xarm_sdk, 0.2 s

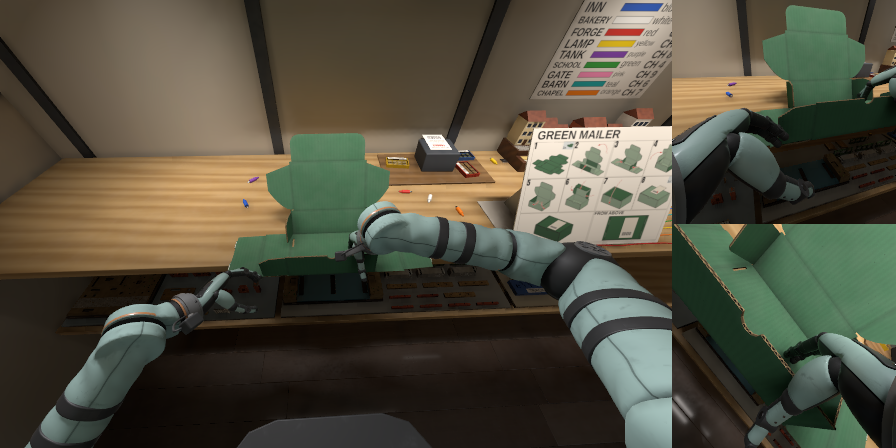R 479 -76 874, -16 -1 -99, 98 15 -16, 81, tips 12 -16 100, 18 88 105, 3 90 106. L 399 156 888, 11 -74 -67, -99 -8 -8, 57, tips 13 -5 104, 18 -74 106, 4 -74 105. Base. Head -3 39. Camera 142 -3 1364, 69 -4 -72, -5 -100 1
right.set_servo_cartesian([478.8, -76.3, 873.5, -170.6, -1.0, 98.4])
right.set_gripper_position(850)
right.move_thumb(12.0, -15.6, 99.6)
right.move_index(17.6, 87.8, 104.7)
right.move_middle(3.5, 90.1, 105.6)
left.set_servo_cartesian([399.2, 156.1, 887.6, -172.9, -47.9, -90.9])
left.set_gripper_position(600)
left.move_thumb(13.1, -4.6, 104.4)
left.move_index(17.9, -74.0, 105.5)
left.move_middle(3.5, -74.3, 105.3)
base.move(0.0, 0.0, 0.0)
head.move(-3.0, 38.9)

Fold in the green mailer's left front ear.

right.set_servo_cartesian([476.8, -76.5, 864.0, -168.1, -1.5, 98.3])
right.set_gripper_position(811)
right.move_thumb(11.3, -13.7, 100.2)
right.move_index(17.6, 89.4, 104.5)
right.move_middle(5.5, 83.1, 107.6)
left.set_servo_cartesian([399.6, 133.4, 885.1, -173.3, -48.0, -90.8])
left.set_gripper_position(595)
left.move_thumb(13.1, -4.7, 104.4)
left.move_index(17.8, -73.5, 105.5)
left.move_middle(3.6, -73.7, 105.7)
base.move(0.1, 0.0, 0.0)
